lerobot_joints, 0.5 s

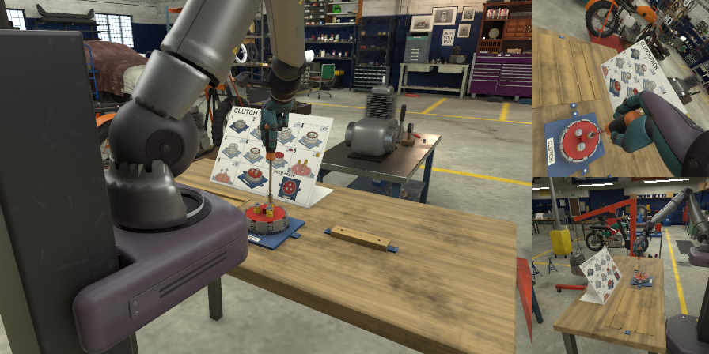R joints 22 33 41 105 7 21 -48, 528 171 239, -2 -1 -100, 63 78 -2, 22, tips 14 27 124, 25 64 125, 6 65 125, -10 42 57, -22 41 51. Torso joints 797. Base. Camera -222 -419 489, 73 59 -34, 63 -78 0
{"j1.pos": 21.9, "j2.pos": 32.5, "j3.pos": 41.2, "j4.pos": 105.3, "j5.pos": 7.4, "j6.pos": 21.1, "j7.pos": -47.7, "grip.pos": 23, "thumb_x.pos": 14.2, "thumb_y.pos": 26.7, "thumb_z.pos": 124.1, "index_x.pos": 24.7, "index_y.pos": 63.5, "index_z.pos": 125.2, "middle_x.pos": 6.2, "middle_y.pos": 64.6, "middle_z.pos": 124.6, "ring_x.pos": -9.7, "ring_y.pos": 41.7, "ring_z.pos": 56.6, "little_x.pos": -21.9, "little_y.pos": 41.5, "little_z.pos": 51.3, "t1.pos": 796.8, "forward.pos": 0.0, "left.pos": 0.0, "turn_left.pos": 0.0}

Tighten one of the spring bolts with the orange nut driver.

{"j1.pos": -22.4, "j2.pos": 22.5, "j3.pos": -4.1, "j4.pos": 111.8, "j5.pos": -4.8, "j6.pos": 9.3, "j7.pos": 8.4, "grip.pos": 8, "thumb_x.pos": 17.9, "thumb_y.pos": 44.3, "thumb_z.pos": 119.2, "index_x.pos": 22.8, "index_y.pos": 53.8, "index_z.pos": 122.3, "middle_x.pos": 5.6, "middle_y.pos": 58.3, "middle_z.pos": 121.7, "ring_x.pos": -10.7, "ring_y.pos": 42.7, "ring_z.pos": 55.7, "little_x.pos": -21.5, "little_y.pos": 41.5, "little_z.pos": 51.1, "t1.pos": 796.7, "forward.pos": 0.0, "left.pos": 0.0, "turn_left.pos": 0.0}
